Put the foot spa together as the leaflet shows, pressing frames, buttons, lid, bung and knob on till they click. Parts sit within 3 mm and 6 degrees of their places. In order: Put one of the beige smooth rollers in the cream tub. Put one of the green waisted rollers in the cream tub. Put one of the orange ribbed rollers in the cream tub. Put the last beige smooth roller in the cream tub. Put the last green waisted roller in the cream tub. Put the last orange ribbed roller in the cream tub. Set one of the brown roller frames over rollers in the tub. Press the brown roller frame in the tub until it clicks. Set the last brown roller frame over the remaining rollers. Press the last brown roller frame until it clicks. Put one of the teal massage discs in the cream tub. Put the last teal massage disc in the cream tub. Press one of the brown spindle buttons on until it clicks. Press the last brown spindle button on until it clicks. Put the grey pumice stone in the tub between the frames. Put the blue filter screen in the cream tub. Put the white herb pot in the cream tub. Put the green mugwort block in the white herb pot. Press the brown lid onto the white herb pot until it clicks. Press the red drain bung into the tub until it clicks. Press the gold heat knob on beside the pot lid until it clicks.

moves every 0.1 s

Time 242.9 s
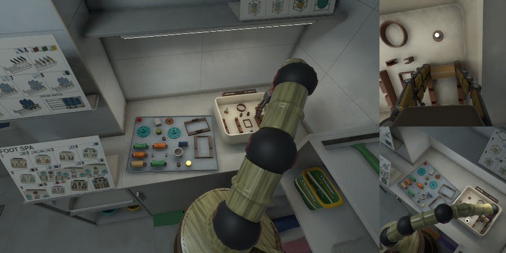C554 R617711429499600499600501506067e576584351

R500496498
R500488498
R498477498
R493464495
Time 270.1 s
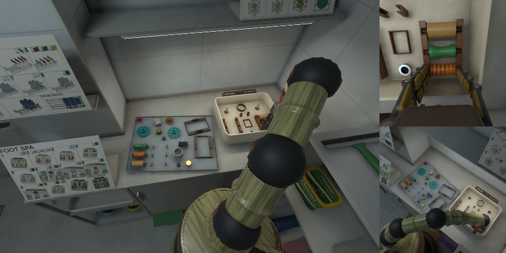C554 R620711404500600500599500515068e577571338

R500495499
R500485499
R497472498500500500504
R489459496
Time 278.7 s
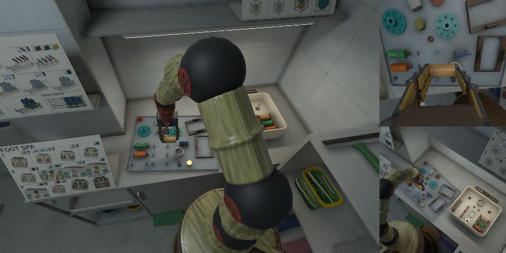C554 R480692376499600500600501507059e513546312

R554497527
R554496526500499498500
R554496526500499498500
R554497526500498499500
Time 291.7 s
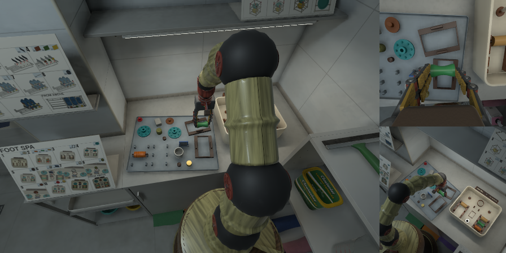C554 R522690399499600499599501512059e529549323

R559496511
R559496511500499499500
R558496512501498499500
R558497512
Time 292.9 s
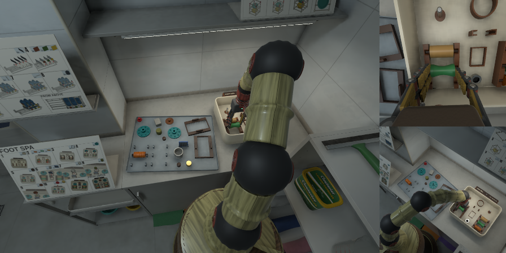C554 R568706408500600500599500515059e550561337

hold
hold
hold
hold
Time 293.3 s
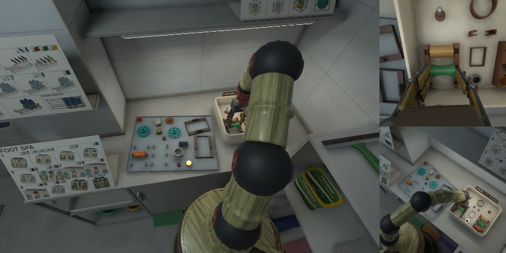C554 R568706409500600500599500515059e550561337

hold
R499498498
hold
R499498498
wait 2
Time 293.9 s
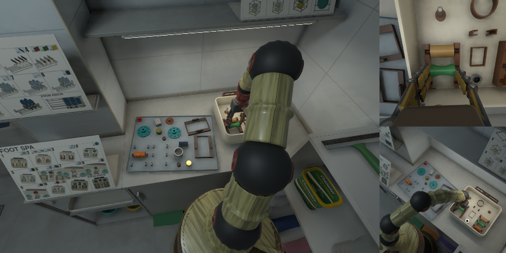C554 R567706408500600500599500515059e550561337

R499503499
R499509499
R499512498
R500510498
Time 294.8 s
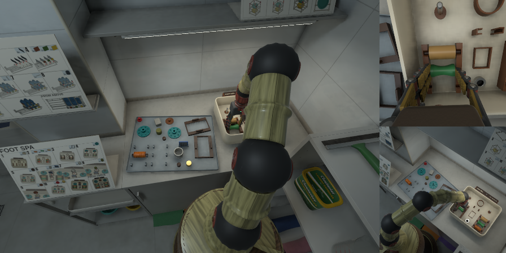C554 R567711408500600500599500515059e551564339

hold
hold
R500498499
hold
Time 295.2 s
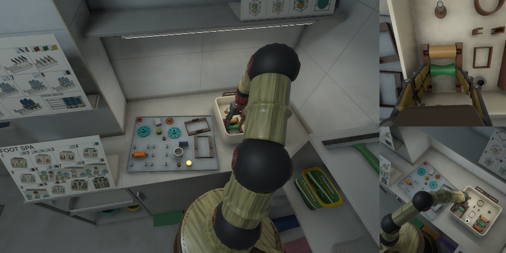C554 R567711408500600499599500515068e551564339

R500496499
R500489499
R499478499500500500504
R494465497
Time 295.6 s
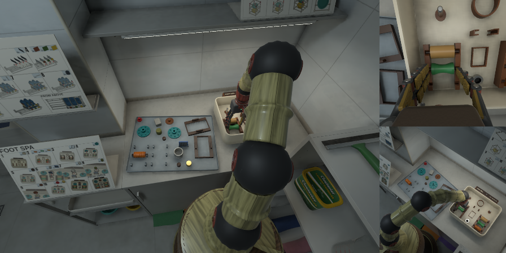C554 R567706408500600499599500515068e550562337

R486459493
R471466490500501500500
R456481486
R448496483
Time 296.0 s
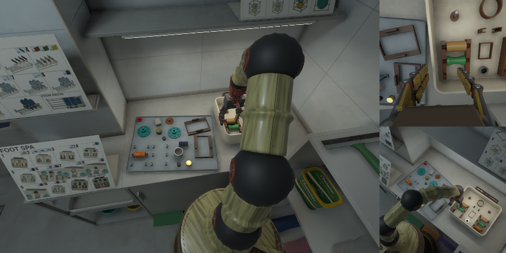C554 R554695404500600500599500514072e544553330

R446501483500501500500
R446503482500502501500
R447503481
R447503481500501501500
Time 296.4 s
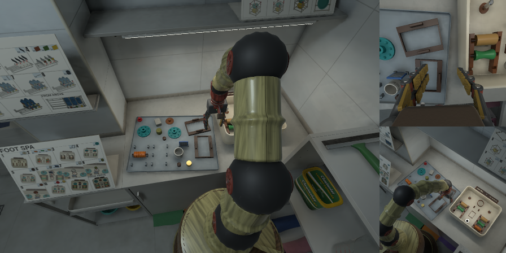C554 R532696397501600500599499512072e534551325

R446503482500501501500
R446503482500501501500
R446504482499501501500
R446504482499502501500
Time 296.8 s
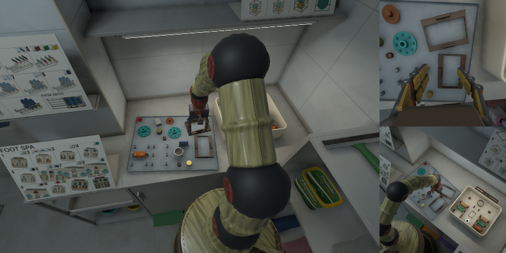C554 R510698391501600500599499510072e525550323

R446504482
R447503481500501501500
R447503481500501502500
R447503482500501502500
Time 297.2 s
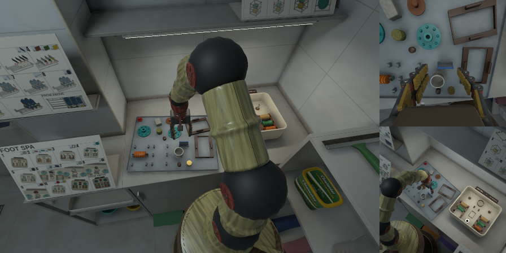C554 R489700383501600500600499508072e515550320

R447503483500501501500
R447503483500501501500
R446503483500501501500
R447503483500502502500
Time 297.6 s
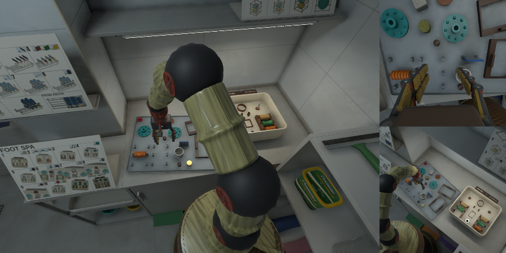C554 R467702377501600500600499506072e505552319

R447504483
R447503483
R448504483499501501500
R450506484
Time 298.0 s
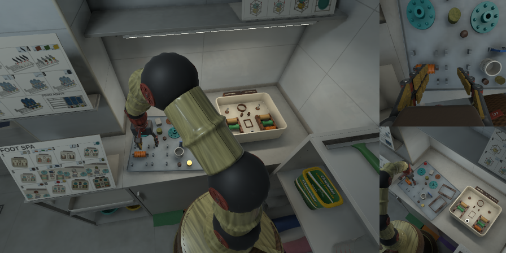C554 R446704370501600500600499504072e494556317

R456510485499501501500
R468512490
R482513494500501502500
R494508498
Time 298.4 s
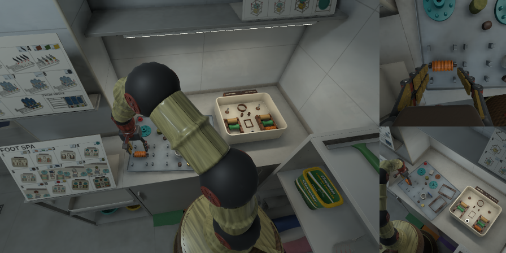C554 R435709366501600499600499503072e486561317

R500503499
hold
hold
hold
hold
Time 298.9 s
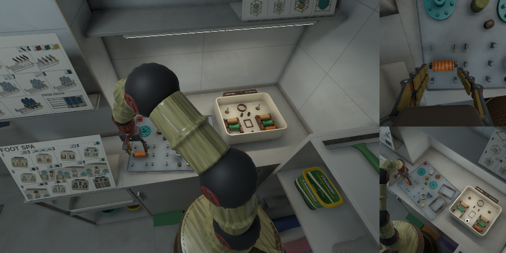C554 R434710366500600499600500503072e485561318

R502498501
R503498501
hold
hold
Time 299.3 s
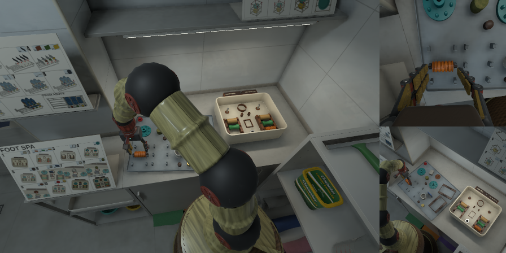C554 R434710366500600499600500503072e485561318

hold
R501507499
R501515499
R502519499
R501514501
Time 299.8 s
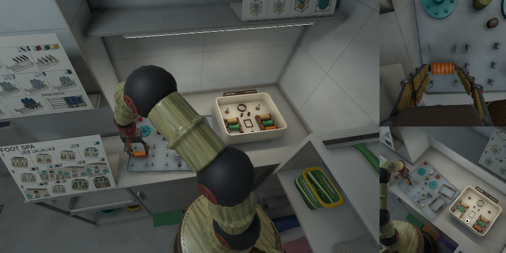C554 R434715366500600499600500503072e483564320

R502507500
R501501500
hold
R501498499500500500479
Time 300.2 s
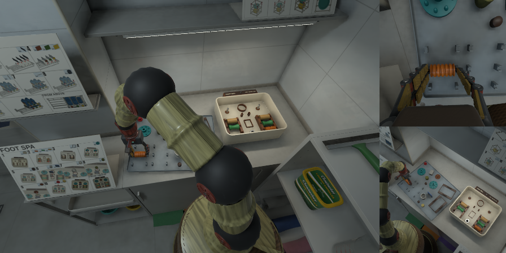C554 R434718366500600499600500503072e482566320

hold
hold
hold
hold
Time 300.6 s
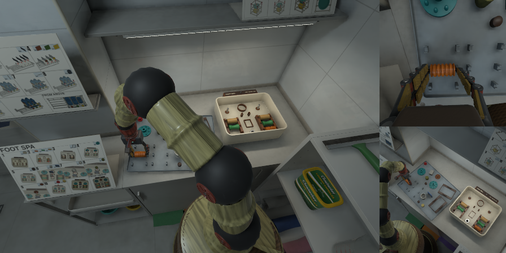C554 R434717366500600499600500503072e482566320

hold
hold
hold
hold
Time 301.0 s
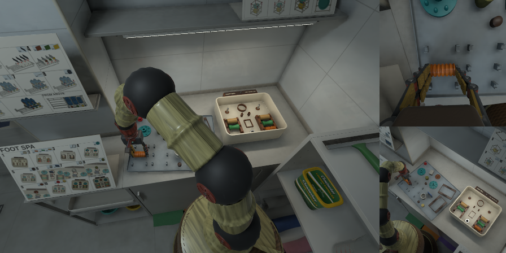C554 R434717366500600499600500503059e482566320

hold
hold
hold
R501489500
R503477500
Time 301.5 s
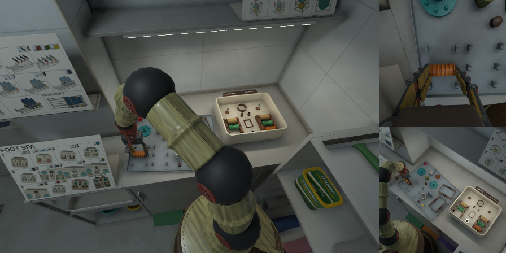C554 R434717366500600499600500503059e483565320

R508463502
R517457502
R529459506500499500500
R541466508
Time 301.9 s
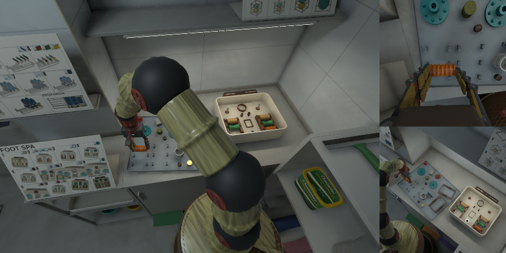C554 R440701368499600500600501504059e492555315

R550479511500499499500
R554488512500499499500
R555494512
R555494512500498499500
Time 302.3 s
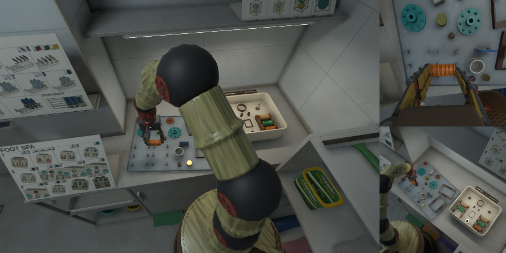C554 R460695372499600500600501505059e504549313

R556494512
R557495512500498499500
R557495512
R556495512500499499500
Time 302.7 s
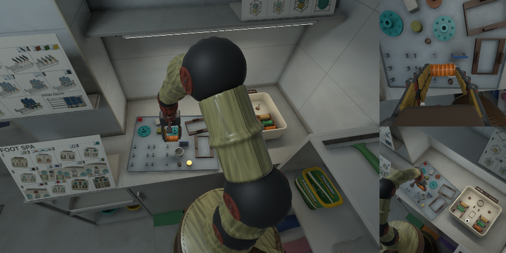C554 R480693377499600499600501508059e514546313

R556495512500499499500
R556495511
R556495511500499498500
R556494512500498498500
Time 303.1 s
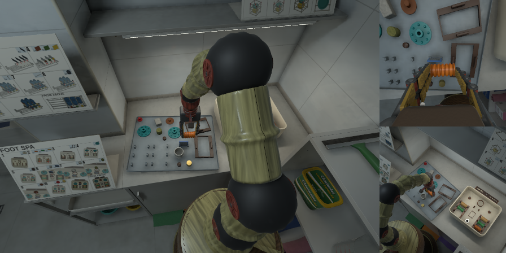C554 R502692382498600499600502509059e523545313

R555494512
R555495512501499499500
R556495511501499499500
R556495511500498499500
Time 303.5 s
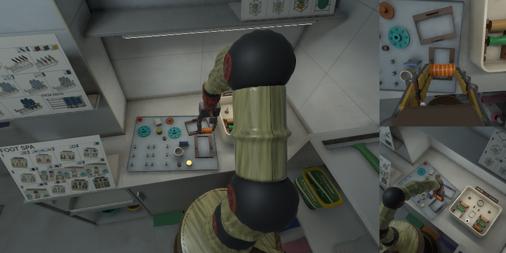C554 R524690387499600500599501511059e532545314

R555494512
R555495512500499498500
R555494512500499498500
R554497511500499499500
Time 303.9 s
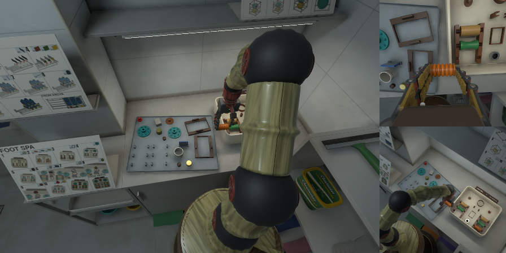C554 R549688393499600499599501513059e540546318

R552505511501498499500
R548517510
R534531506
R519540503
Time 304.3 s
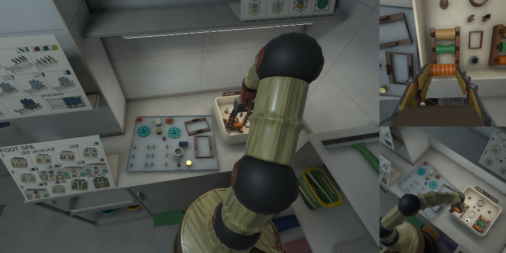C554 R567694397499600499599502515059e549551325

R507537500
R501526499
R499512499
hold
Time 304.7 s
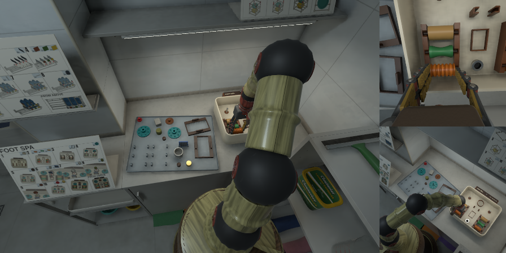C554 R569706397500600499599500515059e551557330

R500498499500500500500
hold
R500499499
hold
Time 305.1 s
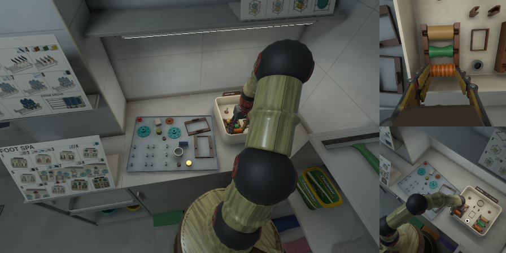C554 R569706397500600499599500515059e551557331

hold
R499498498
R498498497
hold
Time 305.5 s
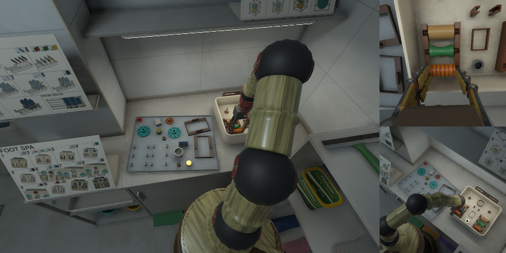C554 R569706397500600499599500515059e551557331

hold
hold
R500503499
R500508498500499500500
R500511498
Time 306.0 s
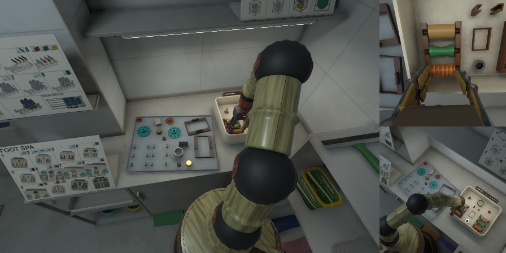C554 R569708397500600499599500516059e551558332

R500509499
R500504498
R500500498
hold
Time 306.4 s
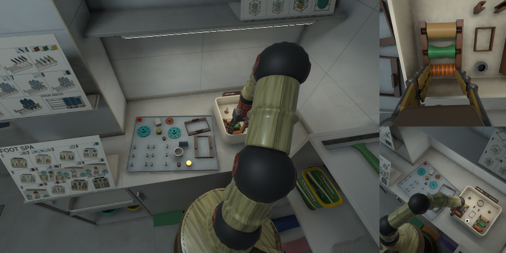C554 R569711396500600499599500516059e552560333

hold
R500499498500500500510
R500499498500500500509
hold
hold
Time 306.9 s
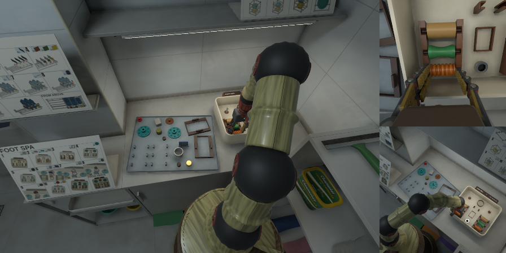C554 R569711396500600500599500516060e552560333

hold
hold
R499492499
R499483499
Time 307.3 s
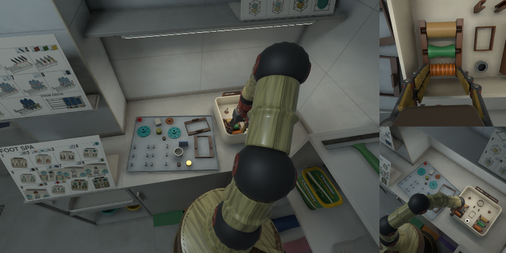C554 R569711396500600499599500516068e552559333

R498469499
R495457497
R482457494500501500460
R464471489500503500460
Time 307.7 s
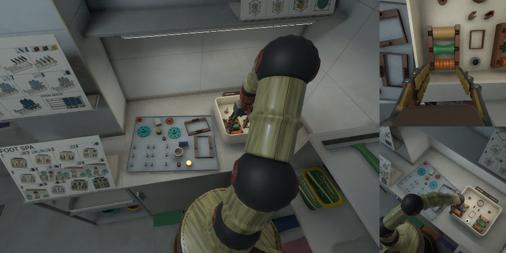C554 R566696396500600500599500515068e548551324

R450488485500504500460
R445500484499504500500
R445505484499503501500
R445507484500503501500
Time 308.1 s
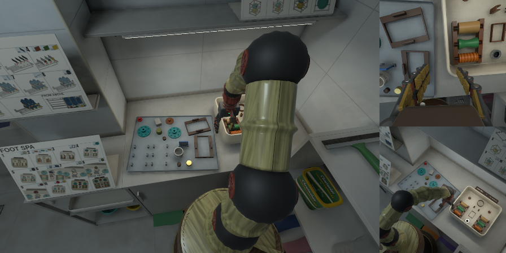C554 R548694391501600500599499510068e539548320

R445508483500504502500
R444508482500504502460
R446510484500504501500
R450516485500503501500
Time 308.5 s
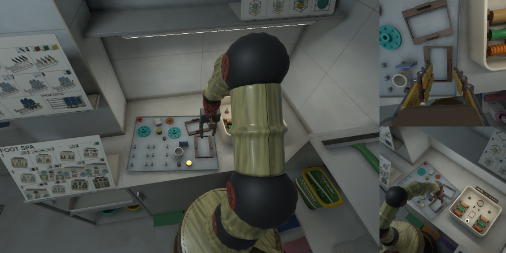C554 R523698384501600500600499505043e529547318

R461520488500502501500
R477521492
R491516496500501502500
R498508498
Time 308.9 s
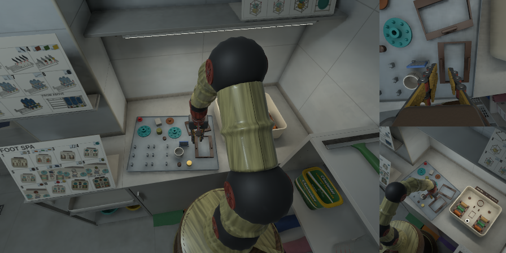C554 R513706381501600500600499502026e524551321

hold
hold
hold
R499507499
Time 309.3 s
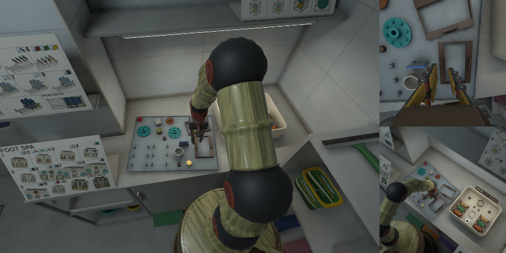C554 R512707381500600500600500502026e524551322

R498516498
R499522498
R499522499
R500519498500499500500
